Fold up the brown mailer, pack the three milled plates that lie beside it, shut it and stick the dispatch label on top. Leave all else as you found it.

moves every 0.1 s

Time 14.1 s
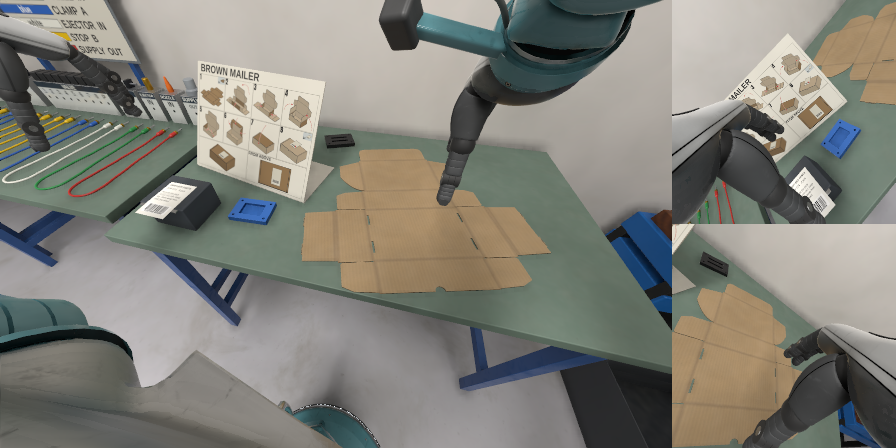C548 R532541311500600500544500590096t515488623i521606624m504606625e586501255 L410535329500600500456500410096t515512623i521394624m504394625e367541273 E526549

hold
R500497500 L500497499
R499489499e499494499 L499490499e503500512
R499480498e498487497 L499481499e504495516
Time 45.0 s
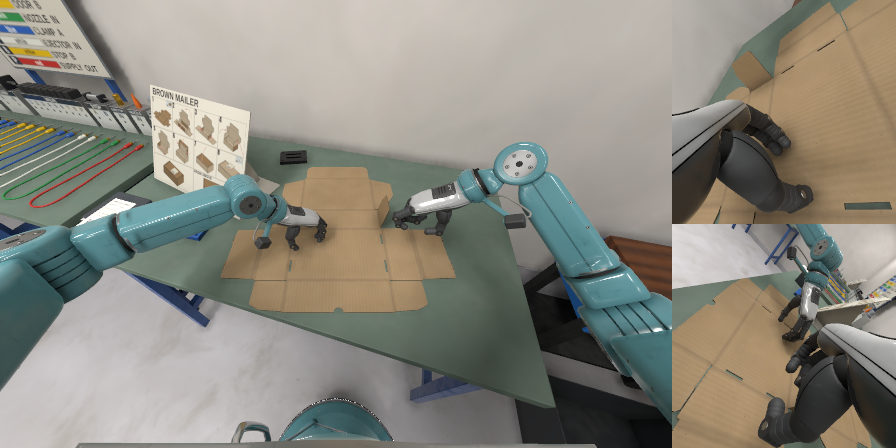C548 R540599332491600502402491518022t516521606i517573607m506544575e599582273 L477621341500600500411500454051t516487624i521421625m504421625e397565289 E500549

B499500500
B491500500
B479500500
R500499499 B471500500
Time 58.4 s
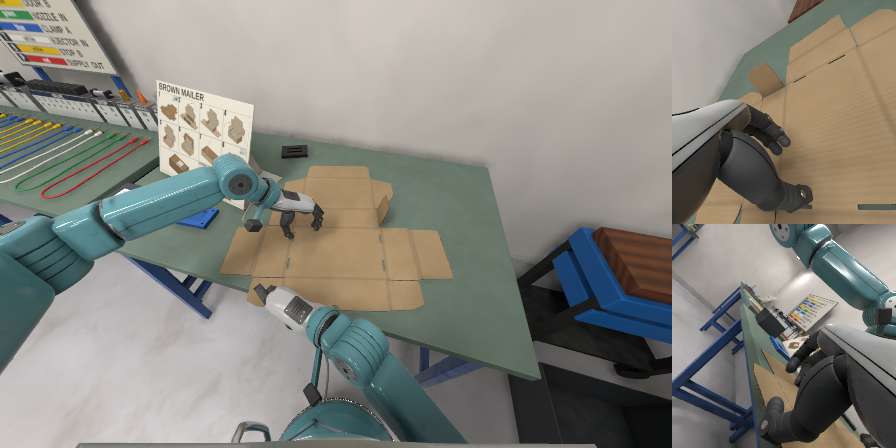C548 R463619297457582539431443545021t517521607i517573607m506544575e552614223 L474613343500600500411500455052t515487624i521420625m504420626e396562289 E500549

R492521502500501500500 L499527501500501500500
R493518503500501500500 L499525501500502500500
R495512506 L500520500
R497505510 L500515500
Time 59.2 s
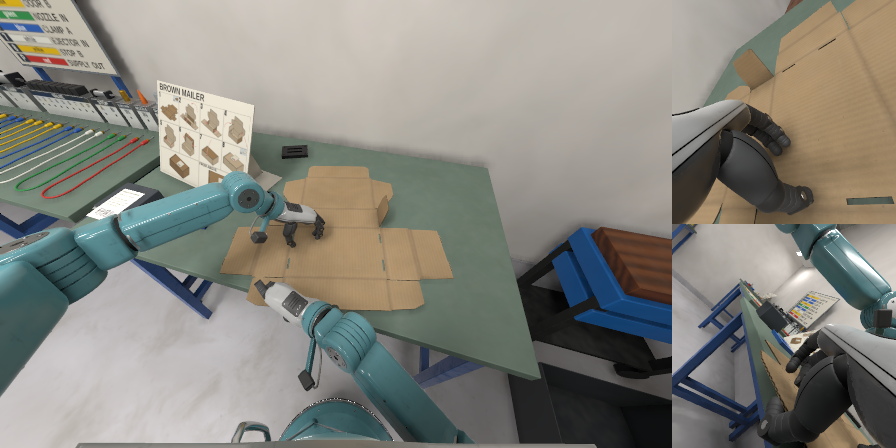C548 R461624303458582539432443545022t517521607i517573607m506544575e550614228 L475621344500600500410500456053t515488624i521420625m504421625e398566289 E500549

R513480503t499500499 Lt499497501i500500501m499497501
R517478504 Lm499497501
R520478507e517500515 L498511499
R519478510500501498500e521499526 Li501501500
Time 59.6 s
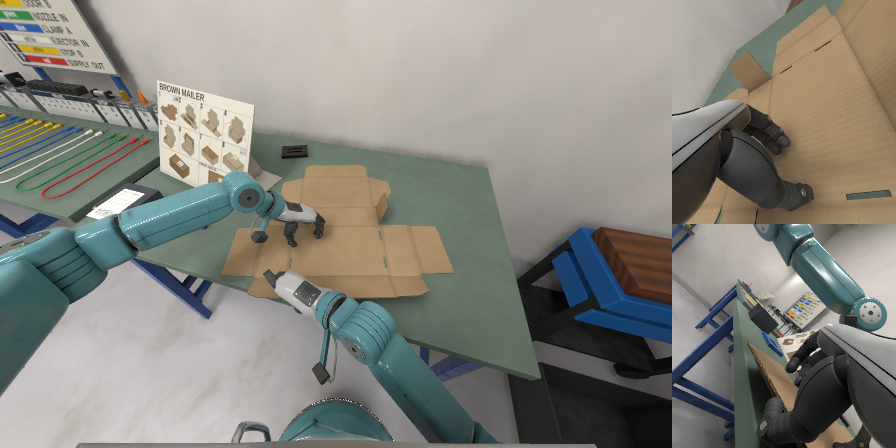C548 R468615305458582539431443545023t518520607i517573607m506544575e555614231 L475621344500600500410500456053t517486625i520418626m503418625e398566289 E500549

R513484510498502492500t498502498e512497533 Lt498499500
R505491509497503485500e499495538 Lm501500500
R501495509497504481500e492493542 Lt497500500
R501496509497504481500t497502498e485491539
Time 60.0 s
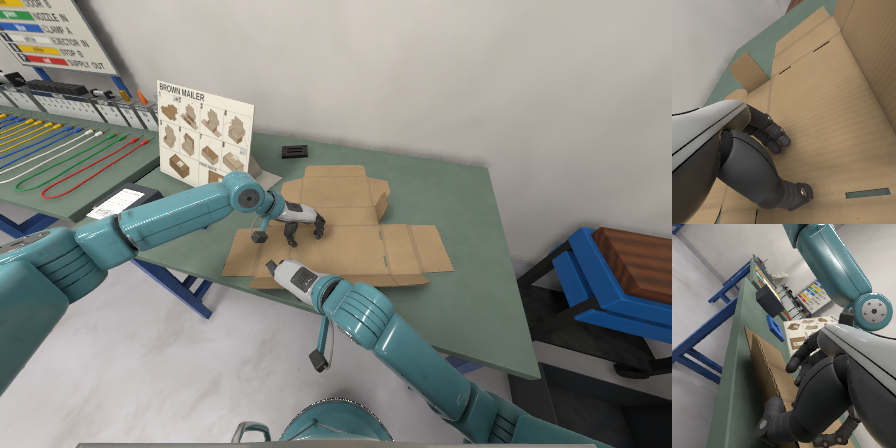C548 R471612308478590538424460551022t518521606i517573607m506544575e557612245 L475621344500600500410500456052t516486625i521419626m504418625e398566289 E500549

R501496510496504481500e478490533 Li501502500m501501501
R501496513494504482500e474489530
R506495519489502488500t497502499e484486535 Lt496500500m500502501
R512494525485500495500e499483539 Lt496501499i500501500m500502500
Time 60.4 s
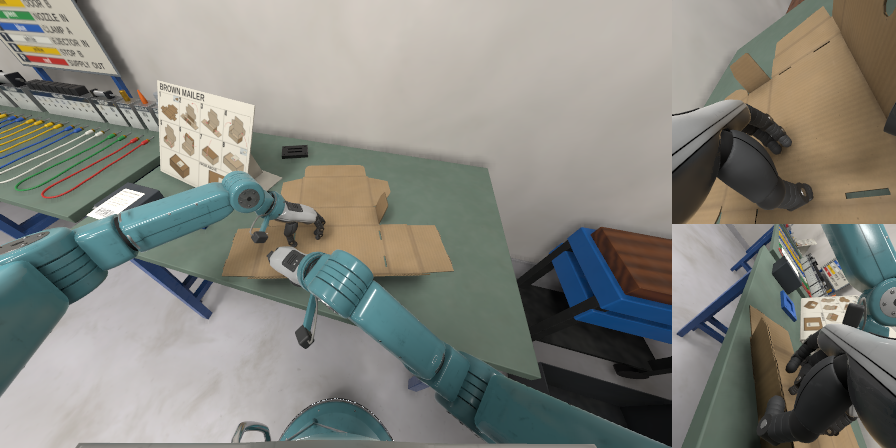C548 R473610313497596527420482557021t518522605i517573607m506544575e549608259 L475621344501600500410501456051t516486625i522421626m504418626e398566289 E500549

R520497526484500499500t496501500e515481538 Li499500500
R527502524484500500500e527481534 Lt496501500i499499500
R533505522485500500500e536481530 Lm501502500
R536506522486500500500e538481524 Lt496501500
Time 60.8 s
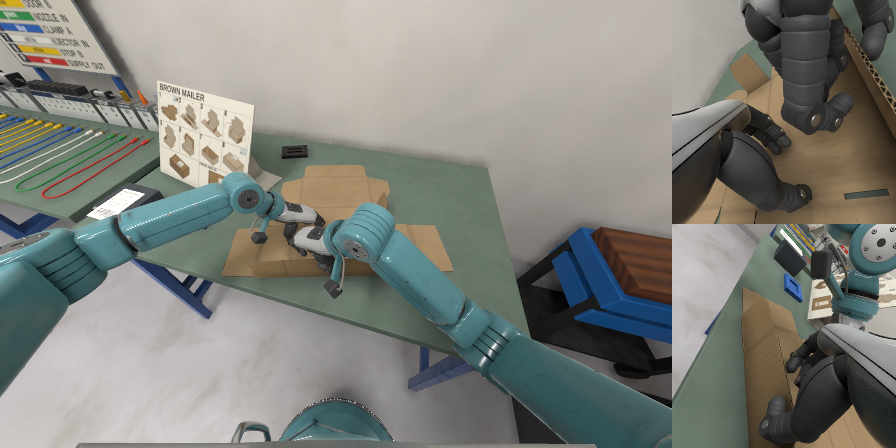C548 R484611321497600506420494559021t517522606i517573607m506544575e559600273 L475621344501600500410501456051t515486624i521421625m504419625e398567289 E500549

R536507522489500500500e533486514 Lt496501500
R534508520493500500500t497500500e526492505 Li500498500
R532510519496500500500
R529512519
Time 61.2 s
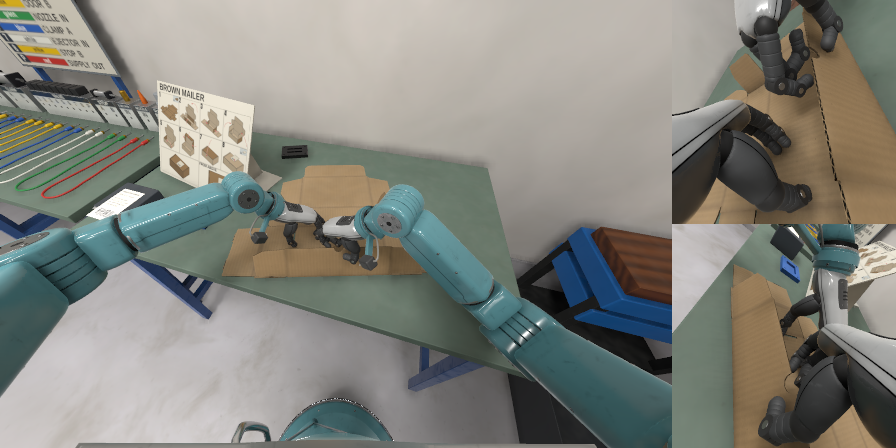C548 R498614328497600498420499560021t516522606i517573607m506544575e570596276 L475621344501600500410501456051t515486624i521420625m504420625e398567289 E500549

R521514518t497500501 Lt496502501
R514515516
R507512511
R504506504
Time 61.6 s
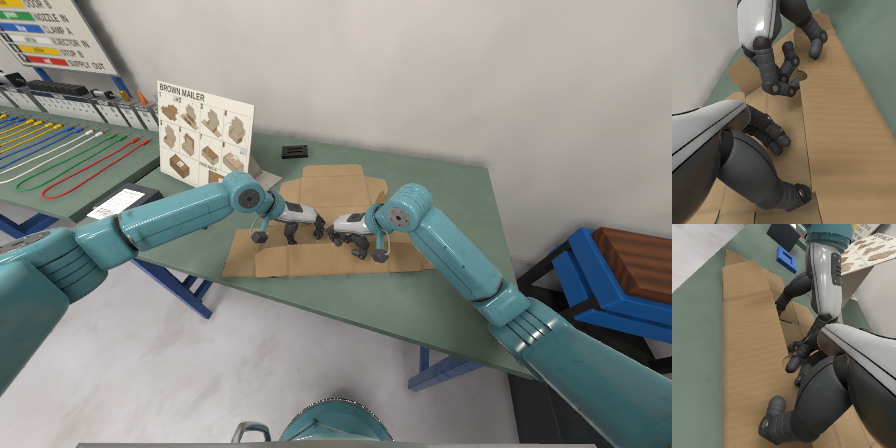C548 R502617332497600497420499559020t517523605i517573607m506544575e573595276 L475621344500600500410500456050t514485625i521419625m505421625e398566290 E500549

R502497495t497499502 Lt497503500m499500501
R502487486t497498502 Lt497504500
R501479481 Lt498504500
R501476482 Lm499498501
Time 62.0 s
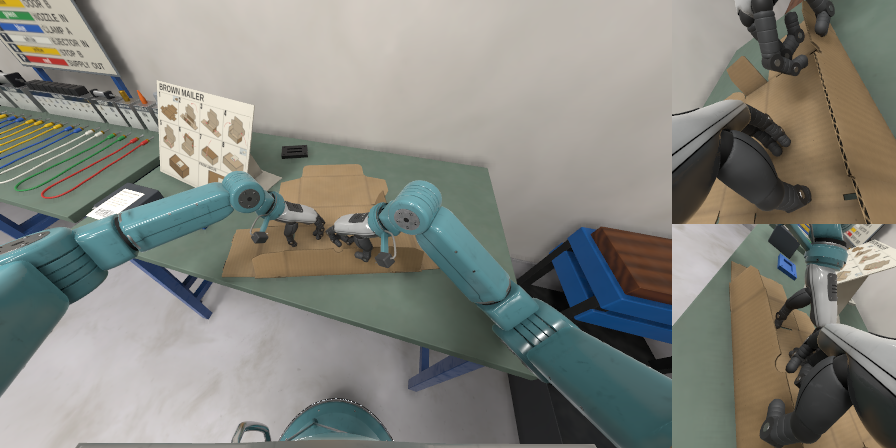C548 R503610326497600498420499560022t515521608i517573607m506544575e575595275 L475621344500600500410500456051t514486624i521419625m504422625e398566289 E500549

R505475484500497501500
R511476485501493501500t500500499 Lm500497500
R520482488502488502500t501500499
R526487490503485502500t502501499 Lt499504500m500497500
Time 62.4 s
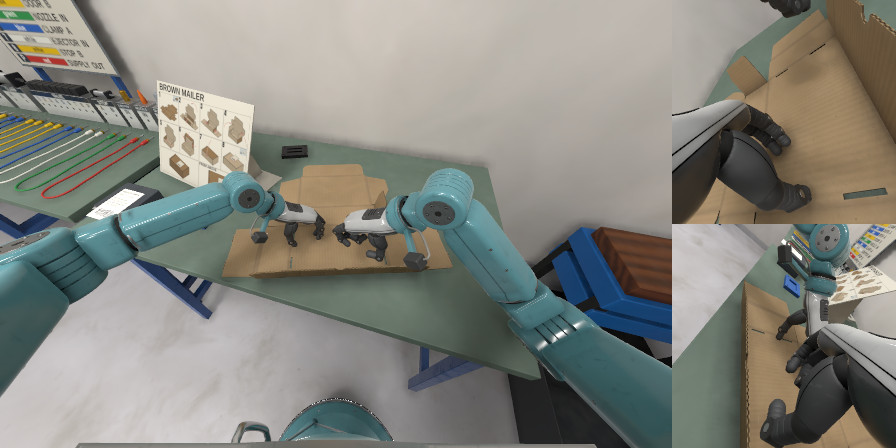C548 R509600319495600501413495549022t515521607i517573607m506544575e580593275 L475621344500600500410500456051t514486624i521419625m504420625e398566289 E500549

R530491490503484503500 Li499501500m500497501
R532493488503484503500 Lt499504500
R537498485502484503500t501500500
R540503481501485503500
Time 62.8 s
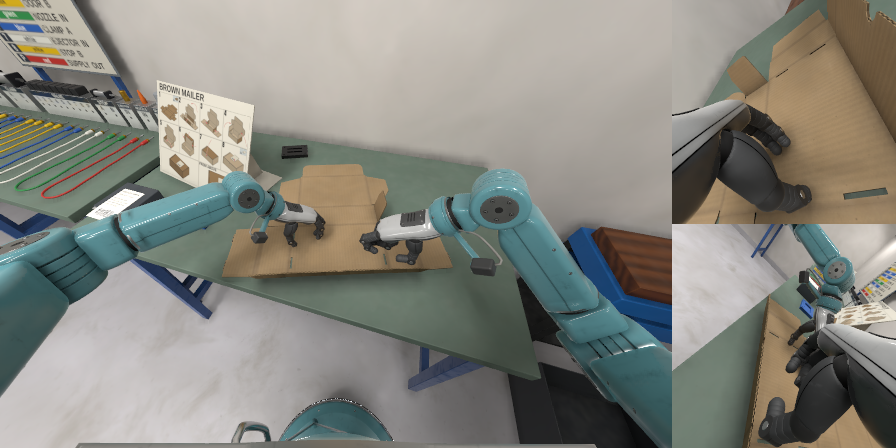C548 R523598313490599504404489527022t516521606i517573607m506544575e594590268 L475621344501600500410501456052t514486624i521419625m504420625e398566289 E500549

R542506479500486504500 Lt499504501
R542507479500486504500e530494465 Li500501500
R542508479500486503500e527493465 Lt500504501
R539508481500488503500 Lt500505500
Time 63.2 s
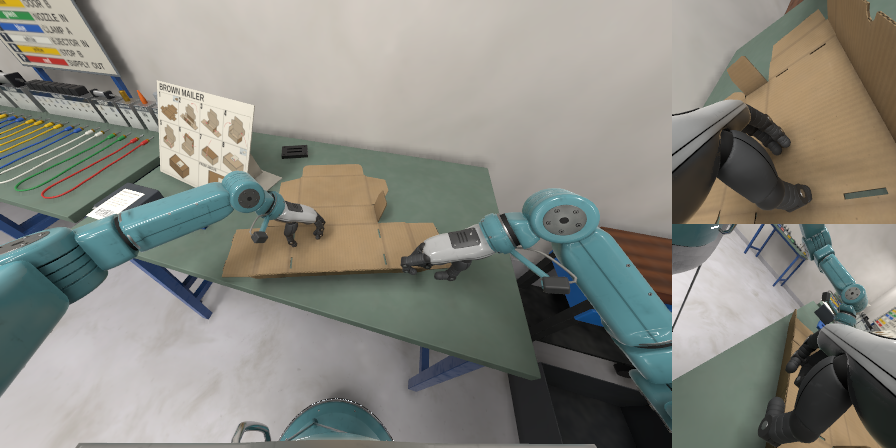C548 R541600304483599502402483507022t517521606i517573607m506544575e608587253 L475621344500600500410500456051t515486625i521420625m504420625e398566289 E500549

R525505488499492502500
R509503496499497500500
Li501500500
hold
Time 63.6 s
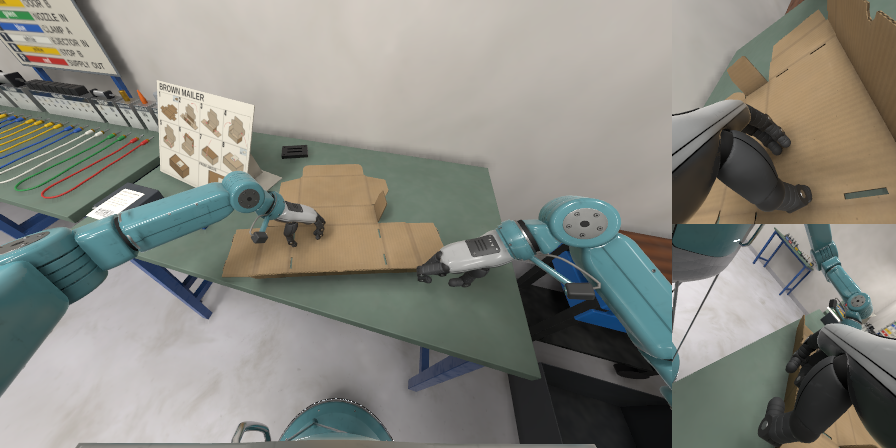C548 R545601301482598501402482503022t517521606i517573607m506544575e612585248 L475621344501600500410501456051t515486624i521420625m504420625e398566289 E500549

hold
Li500499500m499497500
hold
R499501502 Lt500505501m499497501
hold
Lt500506501
R500501501
Lt500506500
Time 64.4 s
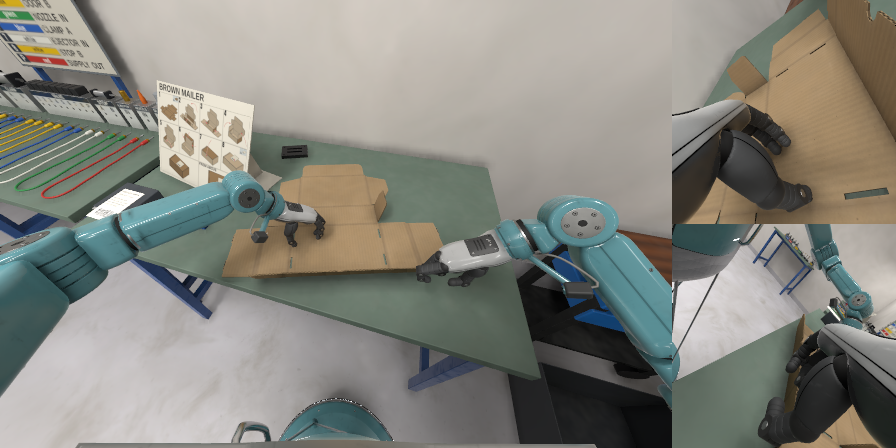C548 R545601302483598501402482503022t517521606i517573607m506544575e611586249 L475621344500600500410500456052t515486625i521419625m504419625e398566289 E500549

hold
R503508505500498500500
R509522511500494500500 Lm500498501
R510534513500493500500 Lt500506500
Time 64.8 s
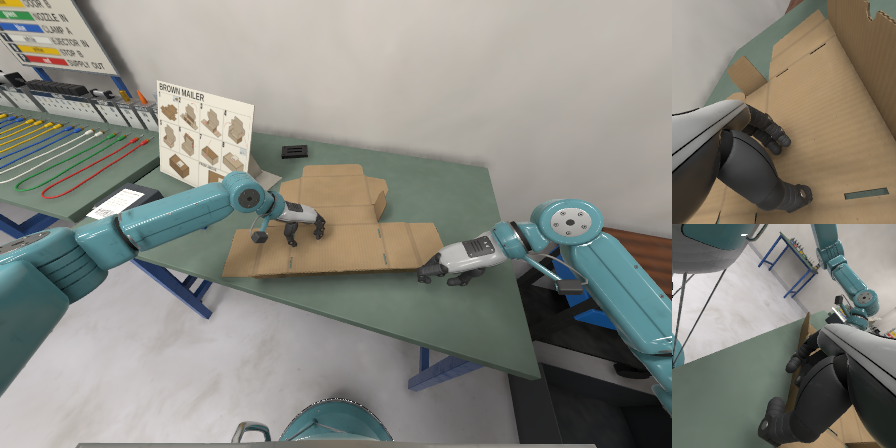C548 R548607304482598500402482498022t517521606i517573607m506544575e611586249 L475621344500600500410500456052t515487624i521419625m504419625e398566289 E500549

R505541509
R500538511
R497528521 Lm500498500
R496516531
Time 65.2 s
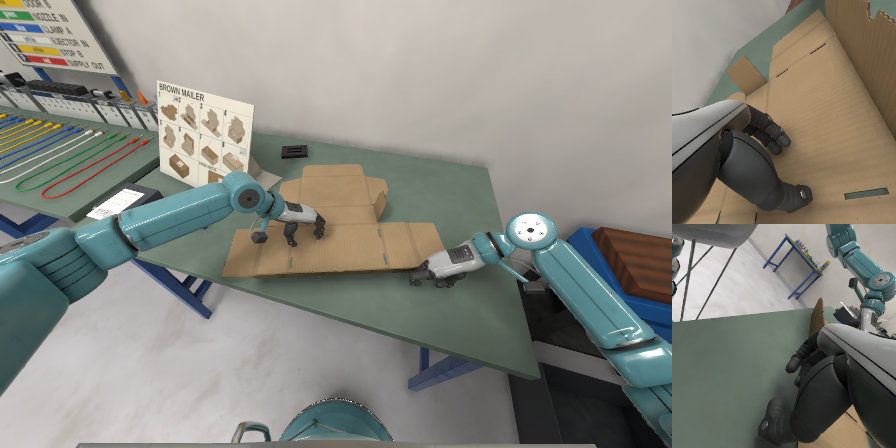C548 R548621311482598500402482496022t517521606i517573607m506544575e606590250 L475621344500600500410501456053t515487624i521419625m504419625e398566289 E500549

R496505536
R494498537 Li500501500m500499501
R490494536499500499500
R483493533498500499500
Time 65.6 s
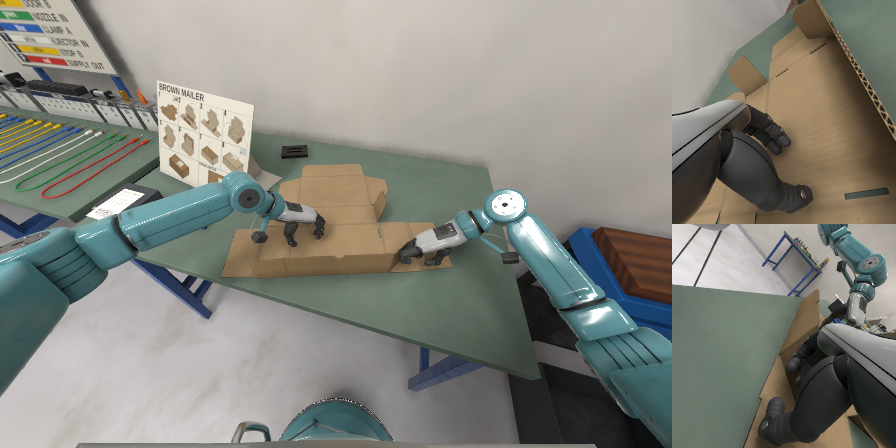C548 R545620326483598499402483495021t517521606i517571607m506544575e598590264 L475621344500600501410501456053t515488624i521420625m504420625e398566289 E500549

R474493527496500500500 Lm500499501
R465496517494500500500
R460499506494500499500i499504500 Lt500498500i501495501
R462501497494500498500i499505500 Lt501495500i501494501m501496501
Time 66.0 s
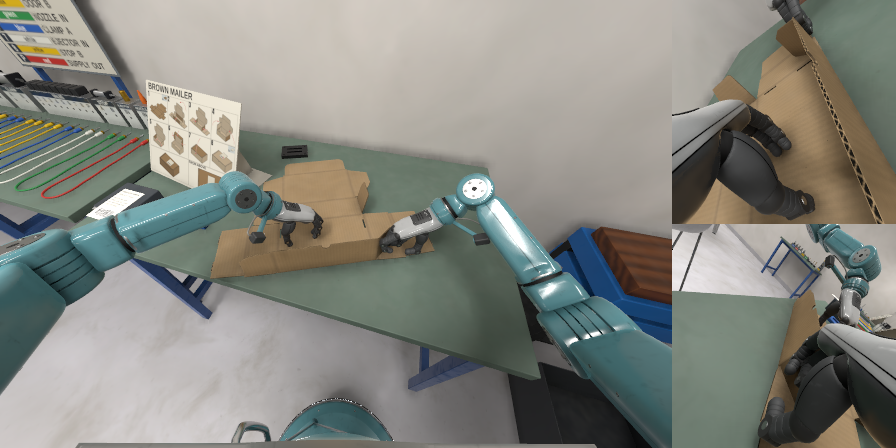C548 R532619331482598491402481495020t517521606i517569607m506544574e589589274 L474620345501600501410502455055t513494624i520425625m504422625e397567289 E500549

R465502491495500498500 Lt502493500i501493501m501495501
R472504488496500498500i499506501 Lt503492500i501492501m501495501
R478504487497500499500i500501500 Lt504491500m500496501
R485503490i500499500 Lt505490500i502493501m500496501
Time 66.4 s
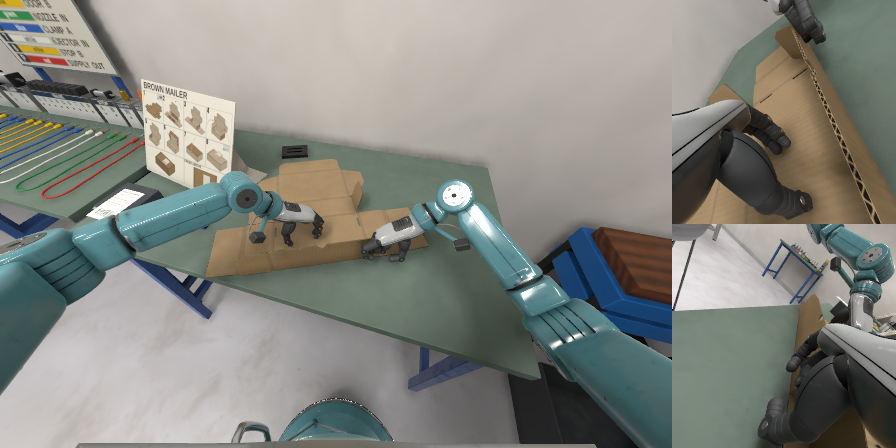C548 R523620326482598487402482496022t517521606i516574608m506542573e585591274 L474621345501600501410501456057t512492624i521421625m504419625e398566289 E500549

R494502495498500499500m500502502 Lt505489501
R505500504499500500500 Lt506489500
R515498515501500500500i500499500 Lm500499501
R524497520503501500500 Lt506490500
